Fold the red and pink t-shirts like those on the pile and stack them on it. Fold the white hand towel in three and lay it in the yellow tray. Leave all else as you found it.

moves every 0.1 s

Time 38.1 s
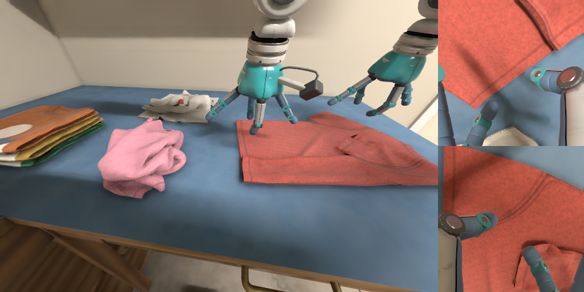C537 R598539345501599517497517402040t500473623i596500609m500527623r407500612e620486267 L517539325500598517498517402040t500527623i591500613m500473623r404500608e453455304 E509537

R500485499 L499485501
R499490499 L500491500
hold
hold
hold
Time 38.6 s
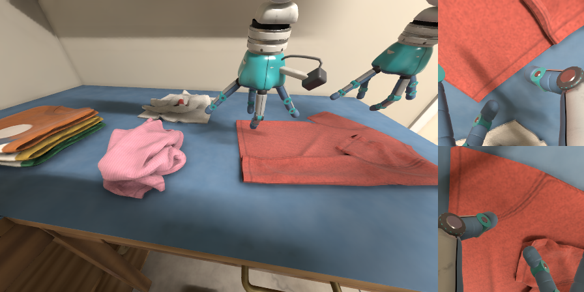C537 R598536345501598517497517402040t500473623i596500609m500527623r407500612e620484267 L517536325500598517498517402040t500527623i591500613m500473623r404500608e453453304 E509537

R500498499 L500498499
hold
Re501503500 L500497499e499500500
R500498499e502506501 Le498503500
Re502508501 Le497505500
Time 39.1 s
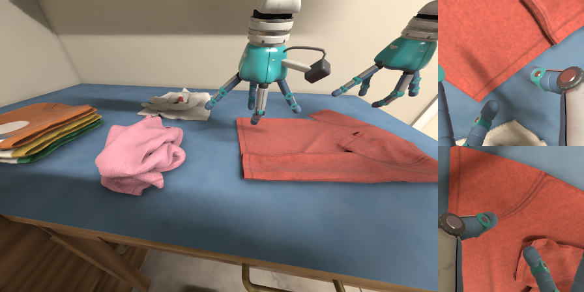C537 R598533345501599517497517402040t500473623i596500609m500527623r407500612e621482267 L517533325500598517498517402040t500527623i591500613m500473623r404500608e452451304 E509537

Re502508501 Le497506500
Re502508502 Le497506500
Re503510502 Le497508500
Re502511502 Le496509500
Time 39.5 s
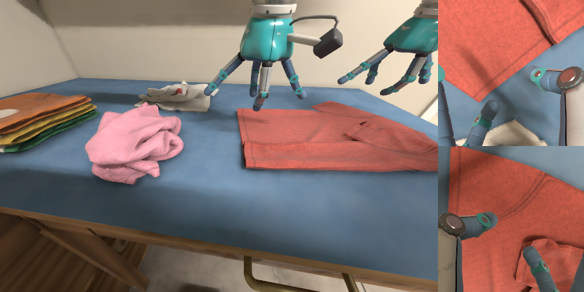C537 R598525345501599517497517402040t500473623i596500609m500527623r407500612e622478268 L517525325500598517498517402040t500527623i591500613m500473623r404500608e451446304 E509537

Re502511502 Le496509500
Re502511502 L499498499e497508500
Re501510502 Le497508500
R500499499e501508502 L500499500e498507500
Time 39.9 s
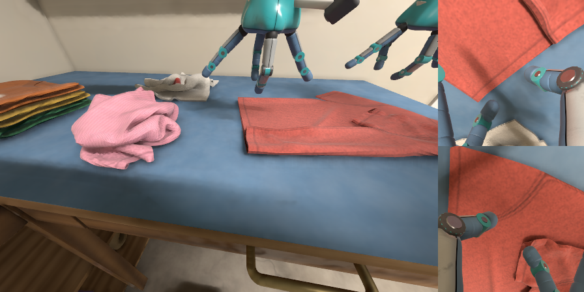C537 R598516345501599517497517402040t500473623i596500609m500527623r407500612e623475269 L517517325500598517498517402040t500527623i591500613m500473623r404500608e450441304 E509537

Re501506500
hold
hold
hold
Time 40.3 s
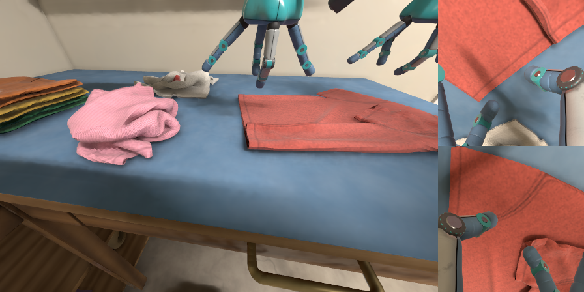C537 R598515345501598517497517402040t500473623i596500609m500527623r407500612e623475269 L517515325500598517498517402040t500527623i591500613m500473623r404500608e449441304 E509537

hold
hold
hold
B505500500
B518500500
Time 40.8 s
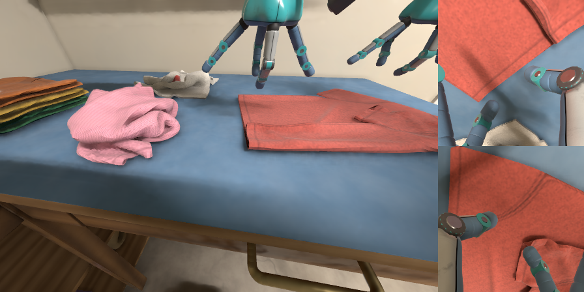C537 R598515345501598517497517402040t500473623i596500609m500527623r407500612e623475270 L517515325500598517498517402040t500527623i591500613m500473623r404500608e450441305 E509537

B532500500
L500501503499500500500 B539500499
B535500499
B522500499
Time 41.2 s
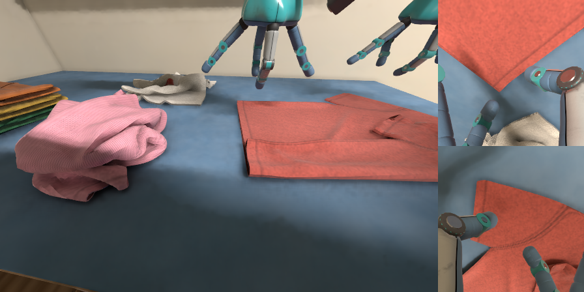C537 R598515345501599517497517401040t500473623i596500609m500527623r407500612e623475270 L517515325500599517498517401040t500527623i591500613m500473623r404500608e450441305 E509537

hold
hold
hold
hold
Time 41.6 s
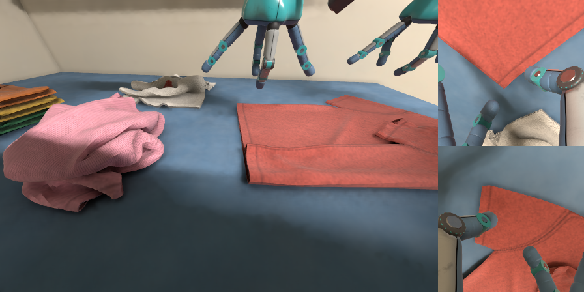C537 R598515345501598517497517402040t500473623i596500609m500527623r407500612e623475269 L517515325500599517498517402040t500527623i591500613m500473623r404500608e449441304 E509537

hold
hold
R499500501499500500500t500504500m500496500 L499500501499500500500t500496500i505500495m500504500
R499502505t500504498m500494498 L498502505t500496499i505500496m500506498r501500501
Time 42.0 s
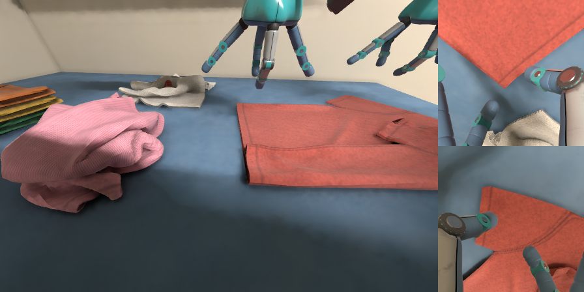C537 R598515345501599517497517402040t500473623i596500609m500527623r407500612e622475270 L517515325500599517498517401040t500526623i591500613m500473623r404500608e449441304 E509537

R498503508498500500500t500513495i497500503m500482493r499500499 L498503508498500500500t500488495i503500498m500518493r504500503
R497503508497500500500t500503499i501500500m500496499r496500497 L498503508497500500500t500497499i504500496m500504499r500500501
R497505509497500500500t500509497i497500503m500487495r498500498 L497505508496500500500t500490496i501500499m500513494r503500502
R497507511497500500500t500495503i501500499m500506504r496500496 L497507510496500500500t500504503i502500498m500493504r498500498
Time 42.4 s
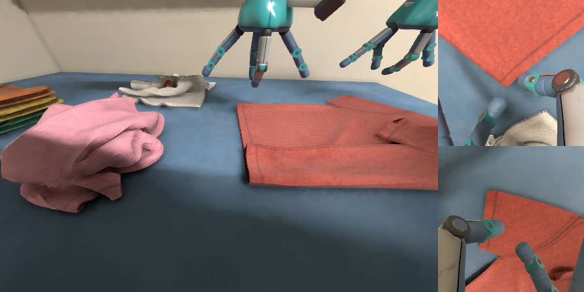C537 R597518349501599513497513401020t500482621i595500609m500516620r407500612e617475274 L516518329500599512498512401020t500518620i595500610m500485620r406500610e449444305 E509537

R497509511496500500500m500507503 L498508510496500500500
R497510511495500501500r497500497 L497510510496500500500
R498511509495499501500i502500498 L497511509495500500500t500503501i501500499
R498512508495499500500 L498512508495500500500
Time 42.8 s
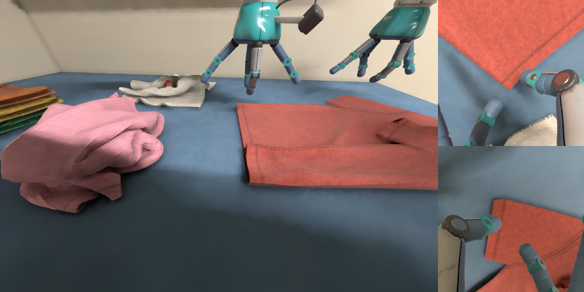C537 R596522354500600506498506400030t500478623i595500610m500522623r408500612e609475279 L514522333500600505498505400030t500522623i596500609m500479623r404500609e449450307 E509537

R499513506496500500500 L499512505496500500500
R499512504497500500500 L500512503497500500500
R500511502498500500500 L500511501498500500500
R500511501 L500510501
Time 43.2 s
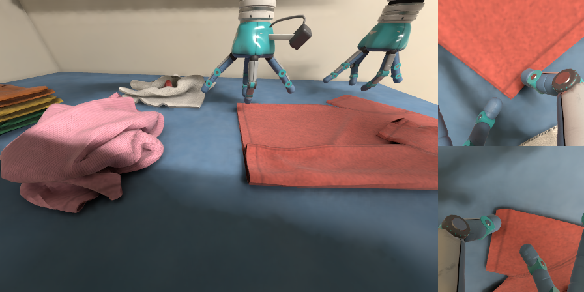C537 R595528356500600500498500400031t500478623i594500610m500522623r408500612e602476283 L514528335500600500498500400031t500522623i596500608m500478623r404500608e451456307 E509537

R500510500 L500509500
R501508499 L500508500
R500506499 L500507500
R500505499 L500505500
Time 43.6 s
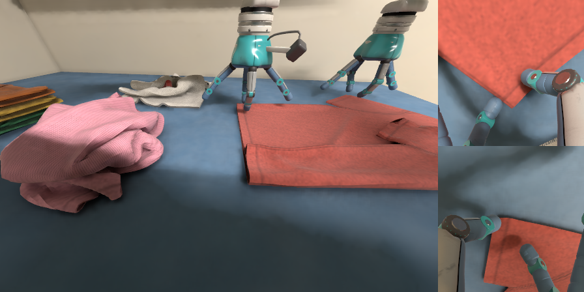C537 R595532356500600500498500400031t500478623i594500610m500522623r408500612e601478283 L514532335500600500498500400031t500522623i596500608m500478623r404500608e451458307 E509537

R500503499 L500502499
hold
hold
hold
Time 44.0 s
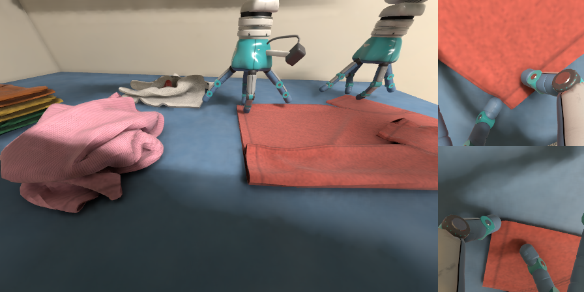C537 R596534356500600500498500400031t500478623i594500610m500522623r408500612e601479283 L514533335500600500498500400031t500522623i596500608m500478623r404500608e451459307 E509537

hold
hold
R499498500
hold
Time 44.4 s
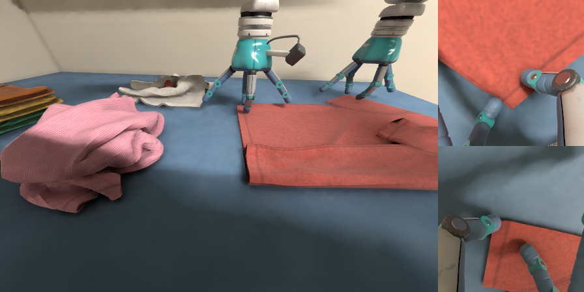C537 R595534356500600500498500400031t500478623i594500610m500522623r408500612e601479283 L514533335500600500498500400031t500522623i596500608m500478623r404500608e451459307 E509537

hold
R500498499
hold
hold
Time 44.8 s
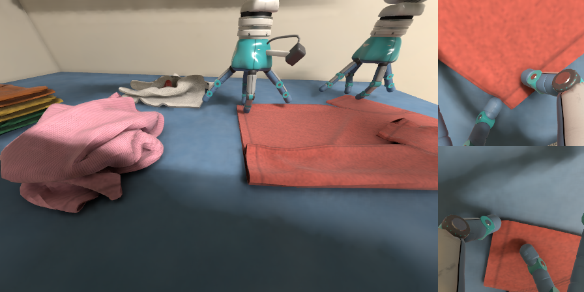C537 R595534356500600500498500400031t500478623i594500610m500522623r408500612e601479283 L514533335500600500498500400031t500522623i596500608m500478623r404500608e451459307 E509537

R500499499 L500500499
R500500499 L500501499
R500501499 L500502499
R500502499 L500502499
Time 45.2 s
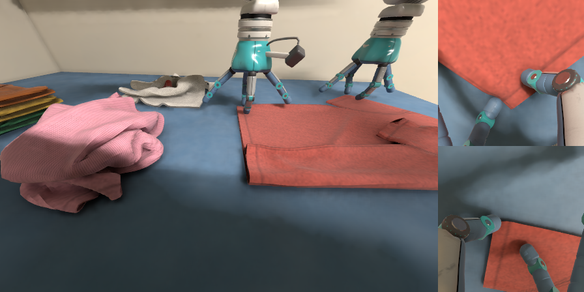C537 R595534356500600500498500400031t500478623i594500610m500522623r408500612e600479283 L514534335500600500498500400031t500522623i596500608m500478623r404500608e452459307 E509537

R500502499 L499501499
R500502499 L500502499
R500501500
R500501500
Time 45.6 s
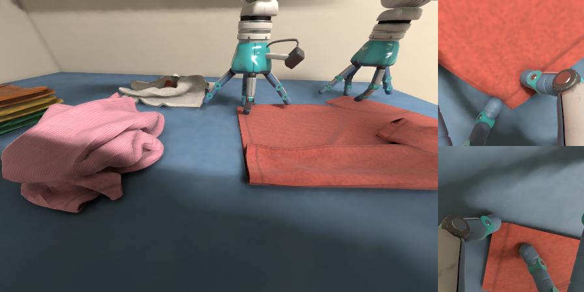C537 R595535356500600500498500400031t500478623i594500610m500522622r408500612e600480284 L514534335500600500498500400030t500522623i596500608m500478623r404500608e452460308 E509537

R500501500 L500501500t500501501
Rm500500501
hold
hold
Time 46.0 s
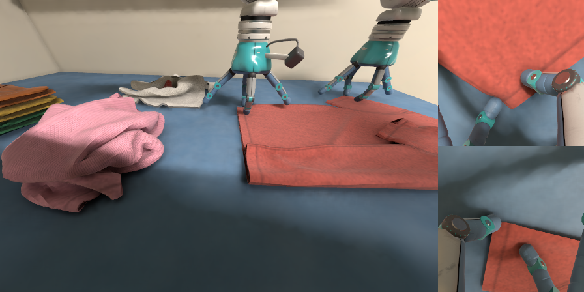C537 R595535356500600500498500400031t500478623i594500610m500522622r408500612e600480284 L514534335500600500498500400030t500522623i596500608m500478623r404500608e452460308 E509537

Rt500505500m500497501r495500496 Lt500496501m500505500
R500502500m500496501 Lt500496500
Rt500505500 L500502500t500495500m500506500
Rt500505500m500501500 Lt500500499m500506500
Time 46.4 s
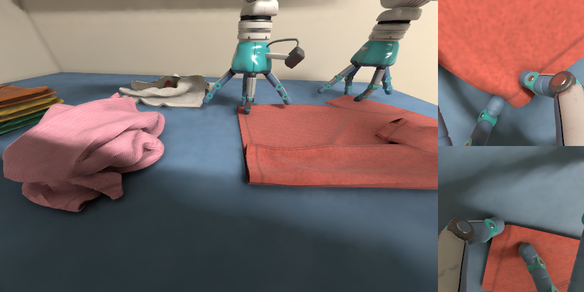C537 R595535356500600500498500400025t500482623i594500610m500520623r405500610e600480284 L514534335500600500498500400024t500520623i596500608m500482623r404500608e452460308 E509537

Rt500505500m500501500 Lm500506500
Rt500505500 Lt500501500m500506500
Rt500505500 Lm500506499
Rt500505500 Lt500501500m500506499
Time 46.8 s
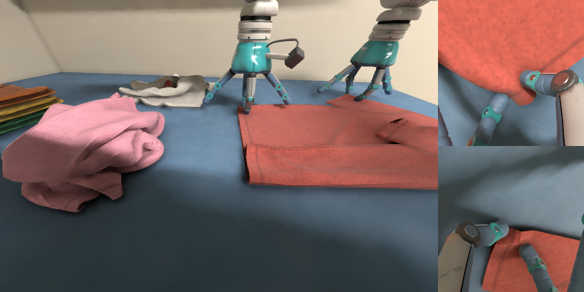C537 R595535356500600500498500400020t500488623i594500610m500521623r404500609e600480284 L514534335500600500498500400019t500521623i596500608m500488624r404500608e452460308 E509537

Rt500505500 Lm500506499
Rt500505500 Lm500505500
Rt500506500 Lm500505500
Rt500506500 L500502500t500501501m500505501
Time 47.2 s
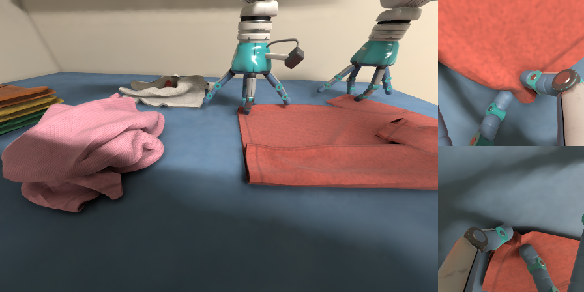C537 R595535356500600500498500400014t500494624i595500610m500521623r404500609e600480284 L514534335500600500498500400014t500521622i596500608m500494623r404500608e452460308 E509537

Rt500506499 Lm500506502
Rt500503499m500499500 Lm500507501
Rt500511493i500500499m500484493r501500501 Lt500490496i498500502m500515489r500500501
Rt500519485i498500502m500471483r504500503 Lt500479489i495500504m500528475r502500502
